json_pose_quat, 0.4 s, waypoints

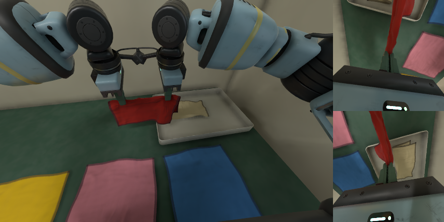R 535 -39 196, 14 2 -99, 99 8 14, 2. L 523 115 197, 14 1 -99, -99 -9 -14, 2. Base. Head -5 45. Camera 218 -7 440, 70 -6 -71, -9 -100 0
{"right": {"position": [0.535, -0.039, 0.196], "rotation": [0.044, 0.676, 0.733, 0.056], "gripper": 0.002}, "left": {"position": [0.523, 0.115, 0.197], "rotation": [0.050, -0.737, 0.673, -0.046], "gripper": 0.002}, "base": [0.000, 0.000, 0.000], "head": [-0.088, 0.785]}

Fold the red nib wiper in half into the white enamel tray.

{"right": {"position": [0.505, 0.006, 0.194], "rotation": [0.019, 0.678, 0.734, 0.031], "gripper": 0.000}, "left": {"position": [0.494, 0.161, 0.195], "rotation": [0.025, -0.738, 0.674, -0.021], "gripper": 0.000}}
